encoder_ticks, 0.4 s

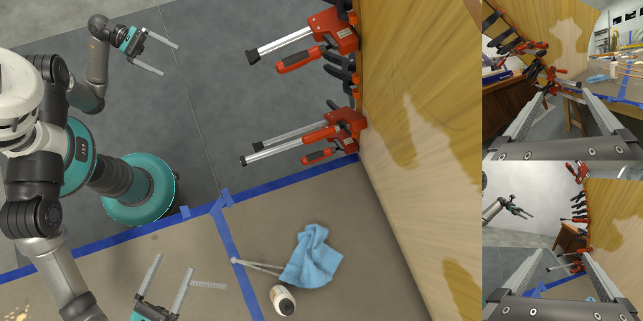R joints 2 49 43 101 -50 91 -69, 336 -311 359, 43 90 -7, 86 -39 33, 80. L joints -6 5 61 141 -87 88 -45, 313 264 283, 86 -51 -7, -51 -85 -13, 80. Torso joints 208. Camera 495 -248 1120, 2 22 -97, 100 -7 0
2071,2606,2539,3192,1476,3084,1266,80,1979,2110,2743,3654,1063,3045,1540,80,208

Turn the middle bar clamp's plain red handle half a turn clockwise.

2078,2617,2540,3192,1482,3081,1278,80,1985,2124,2745,3662,1065,3045,1564,80,178
